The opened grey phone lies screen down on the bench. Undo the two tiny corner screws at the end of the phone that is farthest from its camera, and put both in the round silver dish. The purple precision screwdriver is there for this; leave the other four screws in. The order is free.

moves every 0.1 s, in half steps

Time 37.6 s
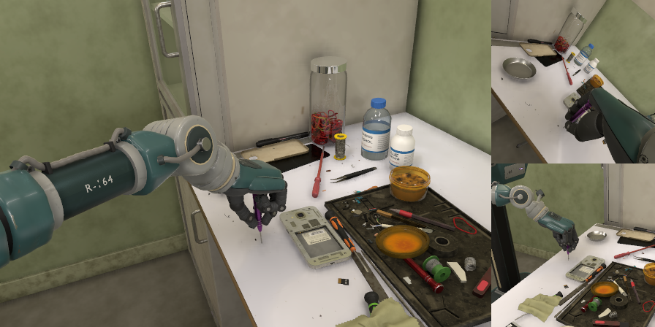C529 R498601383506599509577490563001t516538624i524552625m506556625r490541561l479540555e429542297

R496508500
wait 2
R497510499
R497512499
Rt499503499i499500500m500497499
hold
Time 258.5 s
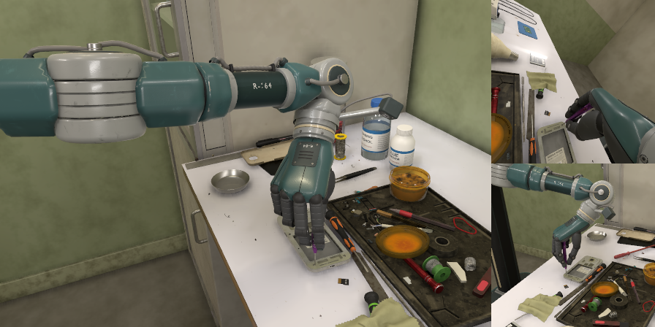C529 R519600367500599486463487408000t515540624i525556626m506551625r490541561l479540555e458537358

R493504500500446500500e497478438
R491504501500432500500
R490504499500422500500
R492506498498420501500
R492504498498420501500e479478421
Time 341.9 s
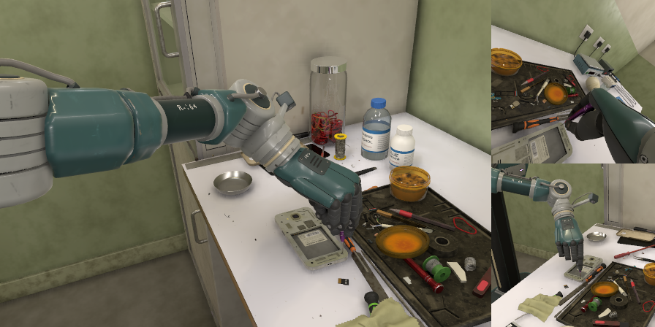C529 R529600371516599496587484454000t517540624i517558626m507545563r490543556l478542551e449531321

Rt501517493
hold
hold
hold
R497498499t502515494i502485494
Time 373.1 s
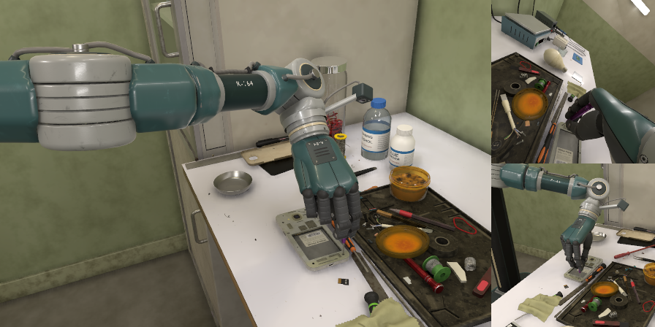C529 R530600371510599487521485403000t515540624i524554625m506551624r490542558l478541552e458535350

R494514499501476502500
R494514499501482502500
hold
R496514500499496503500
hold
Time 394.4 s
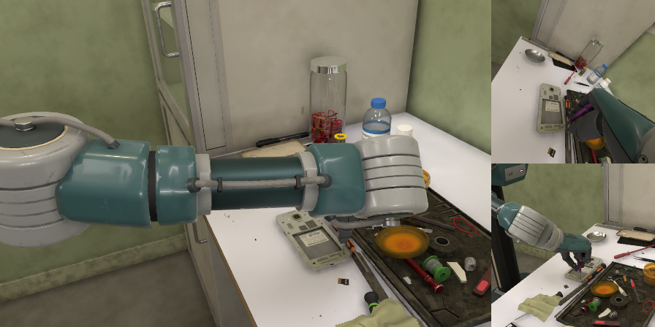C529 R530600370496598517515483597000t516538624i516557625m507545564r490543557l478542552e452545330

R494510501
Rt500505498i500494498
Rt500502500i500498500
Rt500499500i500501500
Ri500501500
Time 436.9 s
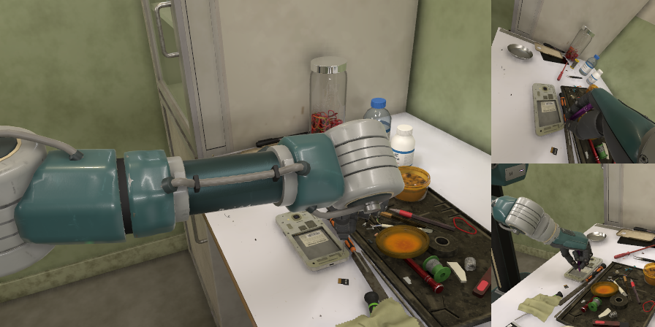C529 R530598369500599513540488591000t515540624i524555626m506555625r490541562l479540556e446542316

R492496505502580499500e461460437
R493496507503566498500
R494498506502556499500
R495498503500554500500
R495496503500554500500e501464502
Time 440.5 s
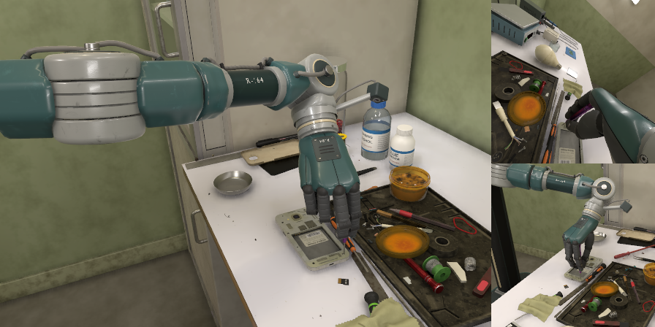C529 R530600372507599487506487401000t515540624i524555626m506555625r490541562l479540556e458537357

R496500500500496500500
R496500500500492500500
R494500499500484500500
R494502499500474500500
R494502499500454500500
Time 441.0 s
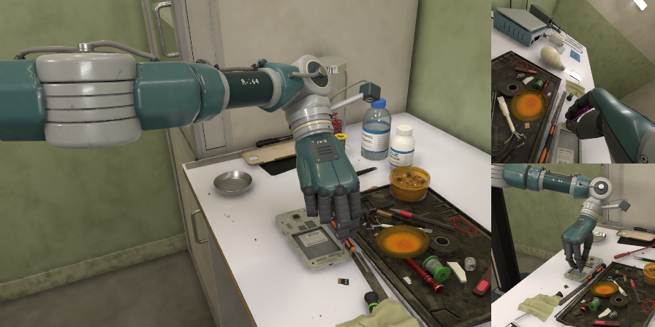C529 R530600372508599488516487402000t515540624i524555626m506555625r490541562l479540556e458535352

R493502497500436500500
R492502498498424501500
R492502498498422501500
R493502497500422500500
R493502497500422500500
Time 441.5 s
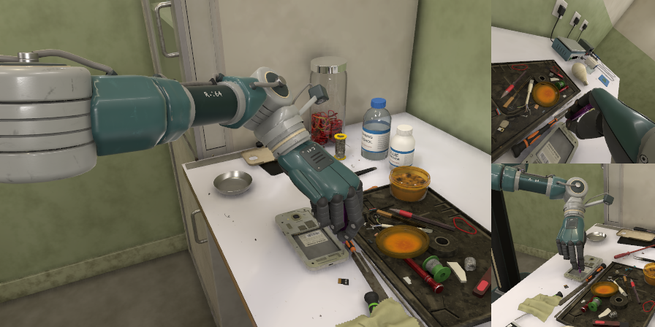C529 R529600371513599494569487429000t515541624i524555626m506555625r490541562l479540556e453532330

R495502496500422500500e464480424
R495502496500422500500
R495502496500424500500
R497502495500424500500
R500502496498422501500e469500454
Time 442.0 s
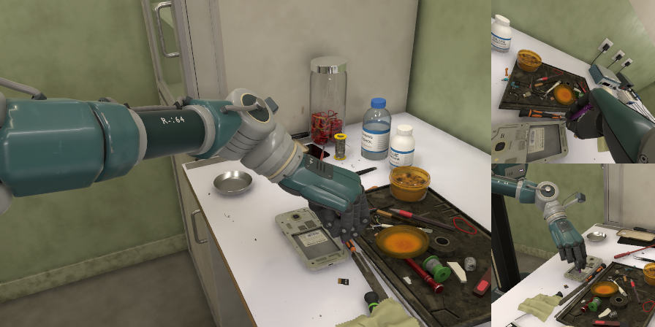C529 R528600371514599504598487487000t516541624i524556627m506554625r490541562l479540556e444530313

R500502496498424501500
R498502497500432500500e486492481
R498502497502444499500
R501502497500450500500
R501502497500452500500
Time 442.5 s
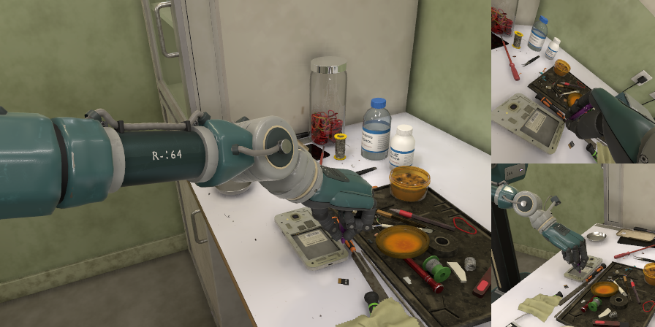C529 R528600370509599510591487540000t515541624i524556627m506554625r490541562l479540556e440528307

R502502499500452500500
R499502498500452500500
R500502500500446500500e507562512
R502504499500436500500
R502504499501428502500
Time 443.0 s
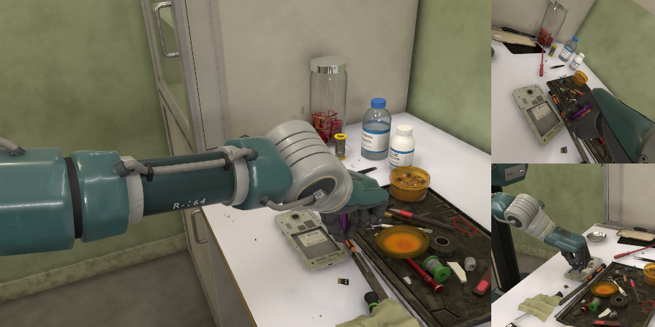C529 R529600369504599513564488576000t516541624i524556626m506553625r490541562l479540556e441539309

R502502499500424500500
R501502502500430500500
R499502503500444500500
R497502502500462500500
hold
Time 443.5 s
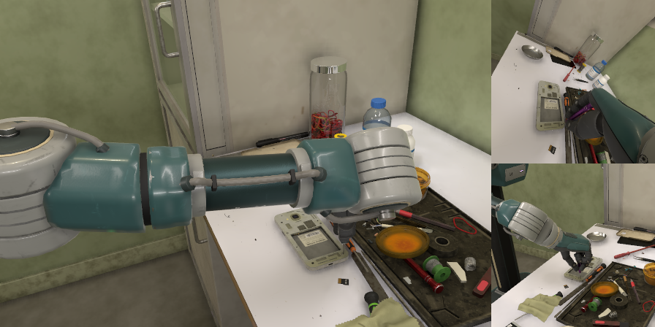C529 R530600369497599514517487598000t516541624i524556626m506553625r490541562l479540556e451544327

hold
hold
hold
R495496503
R497488502498504501500
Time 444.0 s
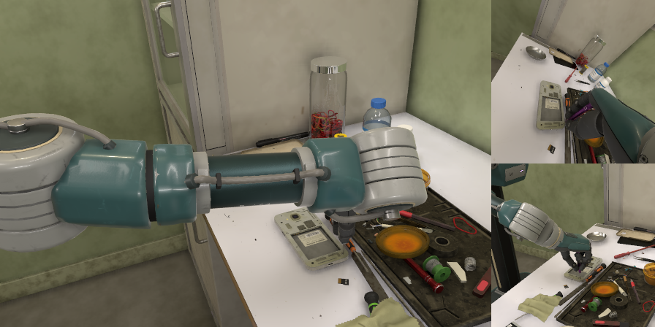C529 R530600369497599513515487598000t515541624i524556626m506553625r490541562l479540556e451544328

R494486501498520501500
R494488501500542500500e467486433
R490494499500562500500e454480416
R491494501502576499500e452474419
R492496505502576499500e459466438
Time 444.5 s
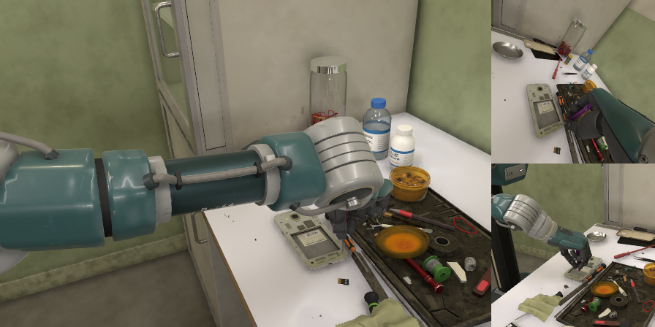C529 R529598369502599512552488585000t515541624i524556626m506554625r490541562l479540556e443540312

R493496507502566499500e474464462
R495496508502556499500e487464480
R496500505502552499500e493466493
R495498503502552499500
R495498503500552500500
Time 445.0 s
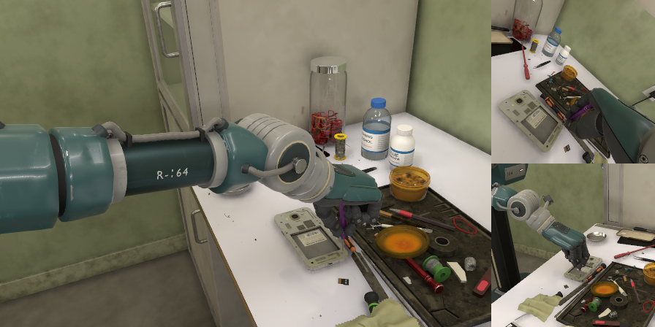C529 R528598370509599511586487549000t515541624i524556626m506554625r490541562l479540556e439530306

R496496505500552500500e506478510
R496498505500552500500
R496498505502556499500
R497498507502572499500
R500498507502592499500
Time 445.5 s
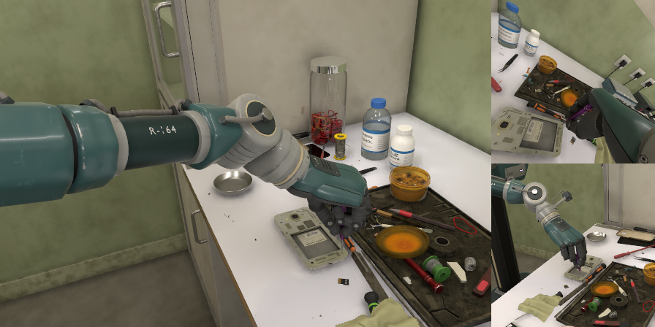C529 R528598370513599506599487502000t515541624i524556626m506554625r490541562l479540556e441528310

R501498509500604500500e550496580
R501498509500608500500e554496598
R500496507500608500500e553502611
R500498507500608500500
R501500506500606500500
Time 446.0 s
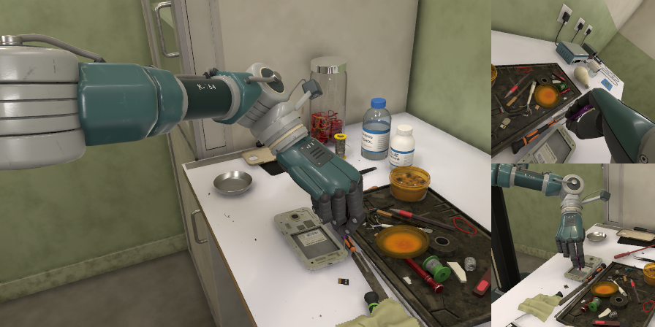C529 R529598371514599494563487423000t515541624i524556626m506554625r490541562l479540556e454529333

R501498506501602502500
R500498504501588502500
R499500503501570502500e509524605
R498500501
R497498502500506500500
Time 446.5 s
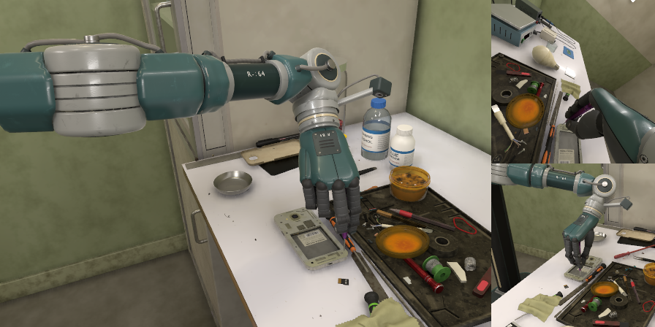C529 R530597372506599487502487401000t515541624i524556626m506554625r490541562l479540556e458535358

R496500500498492501500
hold
R497498502500496500500
hold
hold
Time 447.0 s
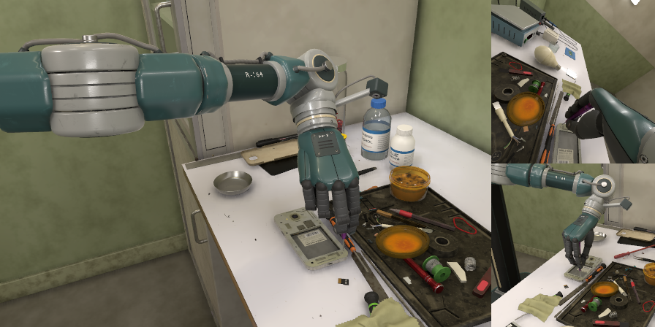C529 R530598372506599487506487401000t515541624i524556626m506554625r490541562l479540556e458534357

R497502502
R495504503
R495506503
R496504500
R497504499
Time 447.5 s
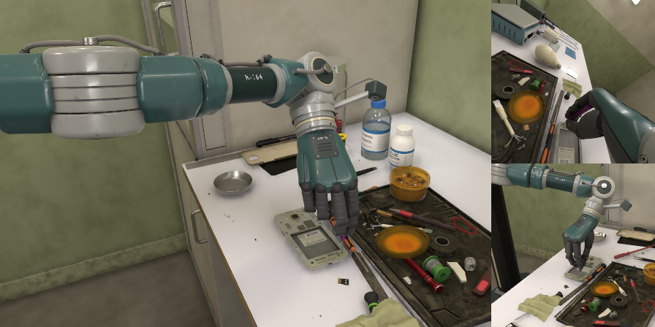C529 R530599372506599487506487401000t515541624i524556626m506554625r490541562l479540556e458535357

R497502499
hold
hold
R497498502
R497494502
hold
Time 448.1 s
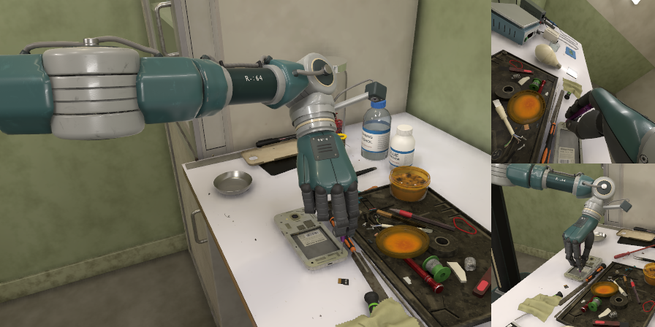C529 R530599372506599487506487401000t515541624i524556626m506554625r490541562l479540556e458535357

hold
hold
R496500500
R496502500
hold
R498500501
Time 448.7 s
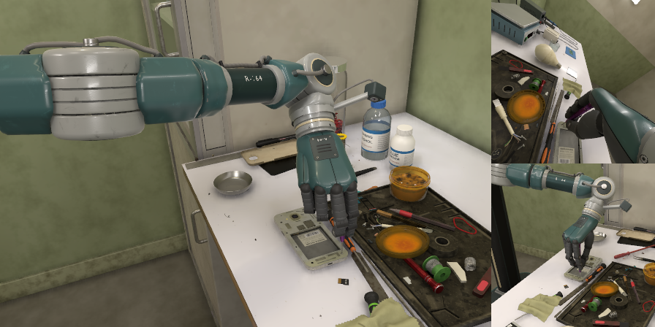C529 R529599372506599487506487401000t515541624i524556626m506554625r490541562l479540556e458535357

hold
hold
hold
hold
R496502500501486502500
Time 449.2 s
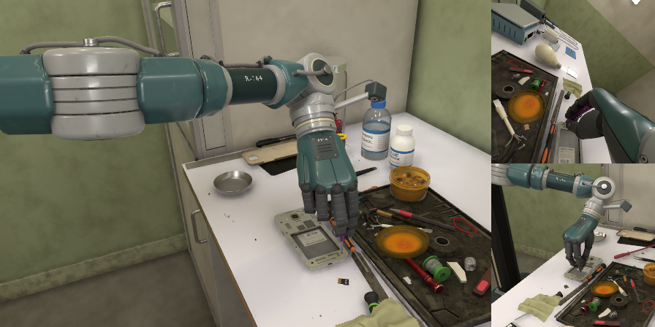C529 R530599372506599487506487401000t515541624i524556626m506554625r490541562l479540556e458535357

R494502499500468500500
R493504497500448500500
R492504498500434500500
R491504496500424500500
R491504496500422500500
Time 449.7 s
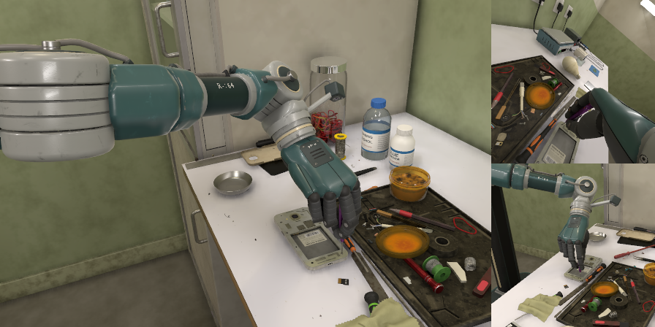C529 R529600372512599492554487417000t515541624i524556626m506553625r490541562l479540556e456532340

R492504495500422500500
R493504497498422501500
R495504496498422501500
R494504494498422501500e463484429
R494504494500422500500e461480435
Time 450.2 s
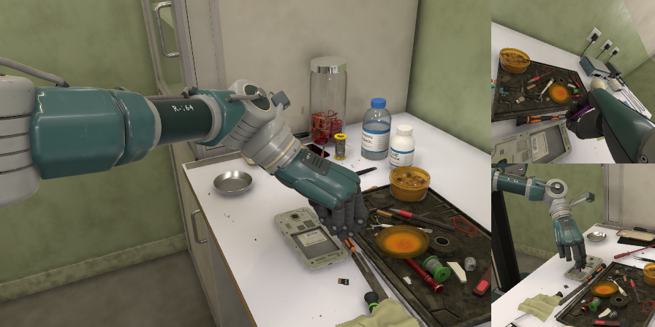C529 R528600371514599500594487468000t515541624i524556626m506553625r490541562l479540556e448530319

R496504493500422500500
R497504495499422503500
R497506495499424503500
R498506497500434500500e484492479
R498504497500444500500
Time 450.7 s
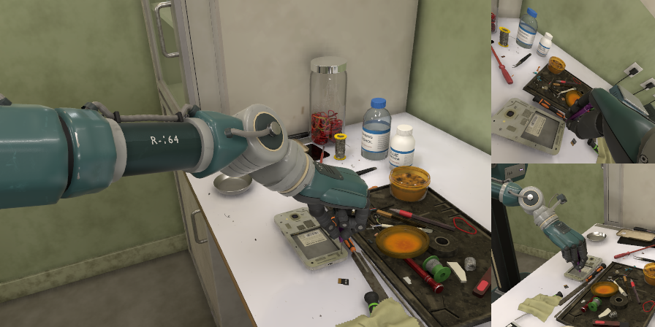C529 R528600370510599508595488529000t515541624i524556626m506553625r490541562l479540556e440527309

R500504496500450500500
R500504496500452500500
R500504496500454500500e500536496
R499506498500454500500
R499506498500448500500e505562508
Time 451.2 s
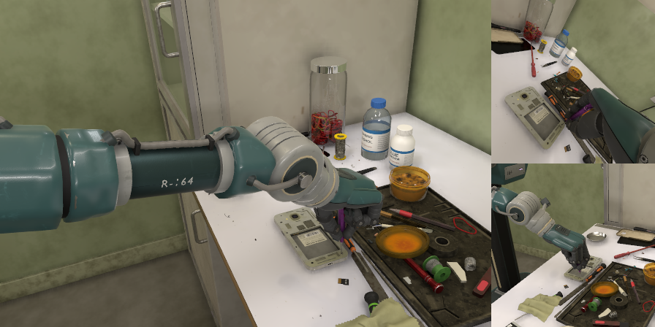C529 R528600370506599511576488564000t515541624i524556626m506553625r490541562l479540556e440531308

R499506498498436501500
R501506497498428501500
R502506499500424500500
R500506500500428500500
R498504501500442500500
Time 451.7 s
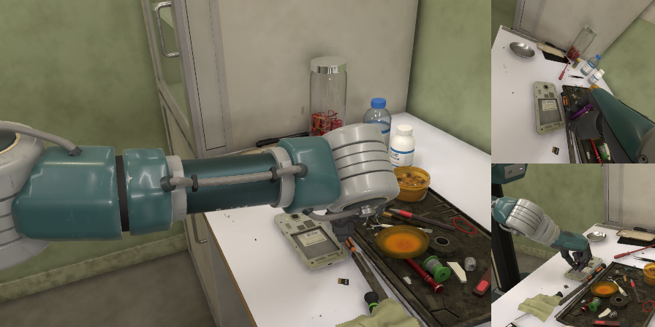C529 R529599369499599513527488596000t515541624i524556626m506553625r490541562l479540556e447542319

R497504502500460500500
hold
hold
hold
hold
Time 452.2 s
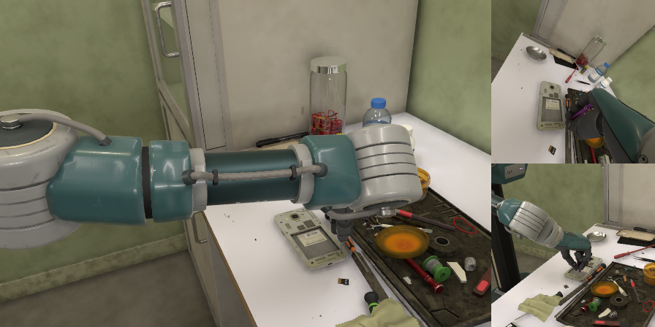C529 R529599369498599513515488598000t515541624i524555626m506553625r490541562l479540556e451543327

R497498502
R497492502498502501500
R496488500498520501500
R494488499500542500500e470488434
R492492498500564500500e457480416
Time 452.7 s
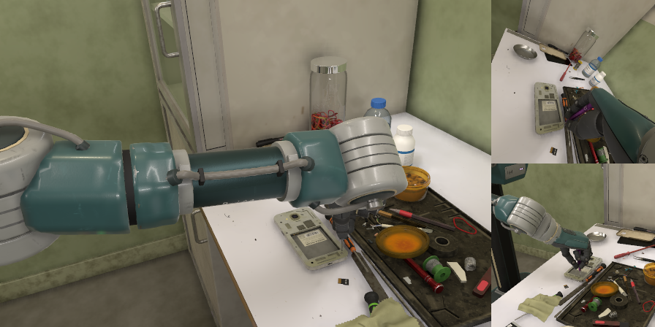C529 R529598369499599512533489594000t515541624i524555626m506553625r490541562l479540556e448541321

R491496501500576500500e454472423
R492496505502576499500e460464440
R493496507503566498500e477460463
R494496506502556499500
R496498505500552500500
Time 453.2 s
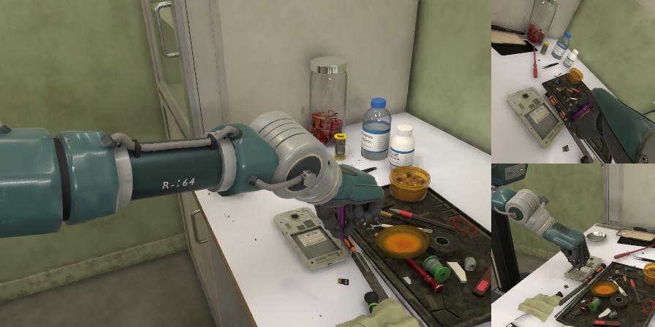C529 R528598370506599511579488560000t515541624i524555626m506553625r490541562l479540556e440532307

R496496505502552499500
R494498506502552499500
R493498504500552500500e505480508
R496498505500552500500e511492514
R499498506500556500500
